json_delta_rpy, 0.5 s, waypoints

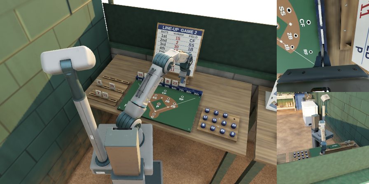R 565 -366 914, 0 1 -100, 93 -37 0, 5. Base. Camera -600 -130 1990, 70 7 -71, 4 -100 -5

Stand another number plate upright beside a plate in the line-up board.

{"arm": {"position": {"x": 3.4, "y": -1.4, "z": -12.8}, "rotation": {"roll": -0.2, "pitch": -0.3, "yaw": 0.0}, "grip": 0.00}}
